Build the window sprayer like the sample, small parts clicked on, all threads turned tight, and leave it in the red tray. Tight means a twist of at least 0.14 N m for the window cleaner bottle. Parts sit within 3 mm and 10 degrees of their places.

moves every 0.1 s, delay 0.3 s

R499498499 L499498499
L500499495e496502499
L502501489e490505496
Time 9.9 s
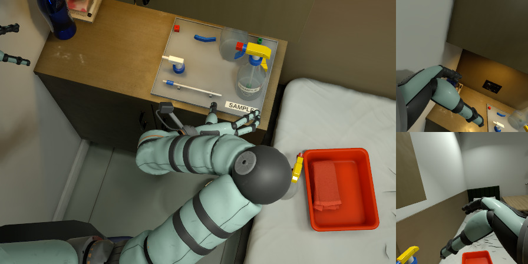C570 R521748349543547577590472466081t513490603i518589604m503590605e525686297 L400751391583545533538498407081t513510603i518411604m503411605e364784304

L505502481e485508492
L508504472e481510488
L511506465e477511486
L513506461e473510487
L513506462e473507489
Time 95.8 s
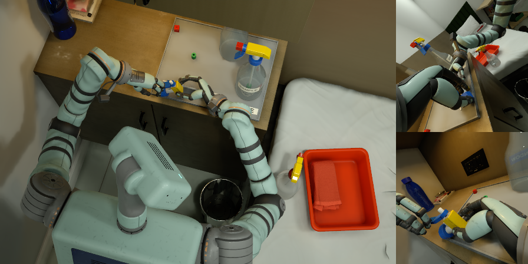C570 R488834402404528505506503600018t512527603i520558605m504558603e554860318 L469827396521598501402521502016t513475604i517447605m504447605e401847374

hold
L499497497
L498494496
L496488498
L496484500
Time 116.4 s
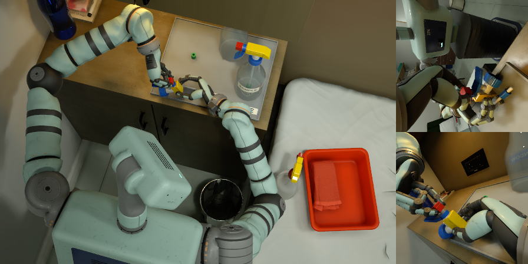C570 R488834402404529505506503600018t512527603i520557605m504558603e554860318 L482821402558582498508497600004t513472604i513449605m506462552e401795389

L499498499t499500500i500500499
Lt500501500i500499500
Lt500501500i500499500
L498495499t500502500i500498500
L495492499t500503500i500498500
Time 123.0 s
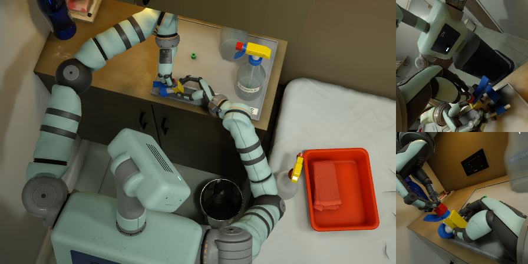C570 R489834401404529505507503600018t511527603i520557605m504558604e554860318 L482819402515598491509508599002t513468606i517452605m503456604e424782386

L494488498t499498500i499500499m500492504
L494486497t501496501i499500500m498500501
L496491498t502496501m498505499
Lt502497500m499506498
Lt501498500
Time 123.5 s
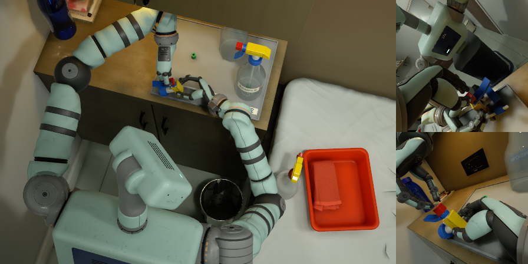C570 R488834402404529505506503600018t512527603i520557605m504558603e554860318 L480817403514599491509508599010t510473604i518453605m505447607e422780386

Li501500500m500502499
hold
hold
hold
hold
hold
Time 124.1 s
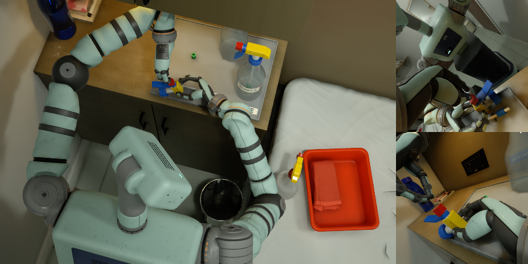C570 R488834402404529505506503600018t512527603i520557605m504558603e554860318 L479814403514599491509508599003t512468604i518453605m503453606e422778386

Lt500512500i499494500m500493499
hold
Li499494500m500493499
Li500493500m500493501
Li501493500m500495501
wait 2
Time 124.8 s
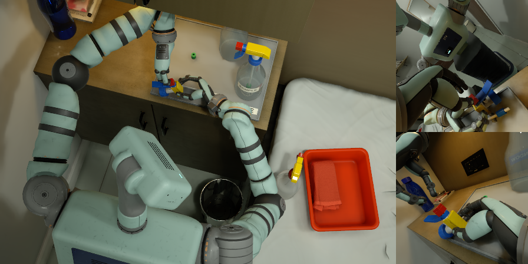C570 R488834402404529505506503600018t512527603i520557605m504558603e554860318 L479815403514599491509508599020t512479604i517447605m503446604e422779386

hold
hold
L499501497501497498500
L499504497501493495500
L498506497501489491500
L499507496502486489500
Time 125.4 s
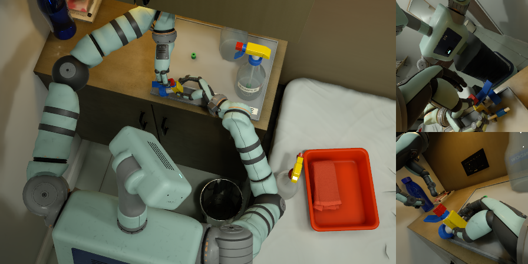C570 R488834402404529505506503600018t512527603i520557605m504558603e554860318 L479815403514599491509508599026t512480604i518441605m503442605e422779386

L500507497502487490500
L501508498501491493500
L502508498500495496500
L502508498
L502506499
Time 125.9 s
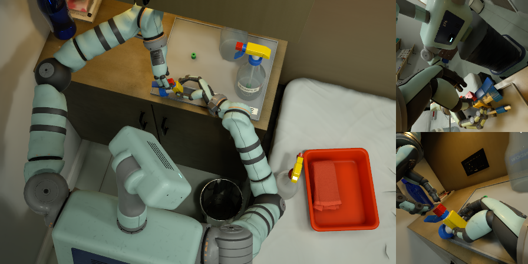C570 R488834402404529505506503600018t512527603i520557605m504558603e554860318 L480818402530596499490504599026t512480604i518441605m503442605e407788389

L501503499
L500501499
hold
hold
hold
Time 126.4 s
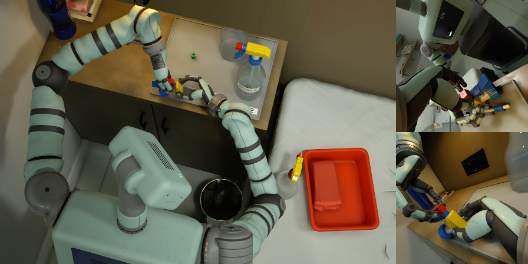C570 R488834402404529505506503600018t512527603i520557605m504558603e554860318 L481822402533594500486505599026t512480604i518441605m503442605e405792389

hold
hold
L500498499
L500497500
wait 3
L500500499
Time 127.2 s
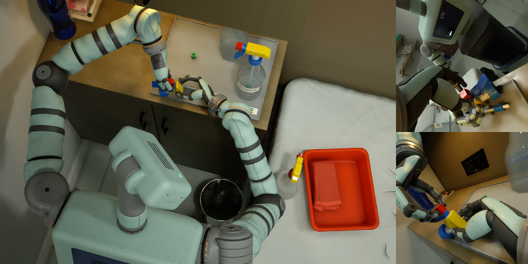C570 R488834402404529505506503600018t512527603i520557605m504558603e554860318 L481822402533594500486505599026t512480604i518441605m503442605e405792389

hold
L500500500
hold
hold
hold
Lt501485500i500509501m500510501
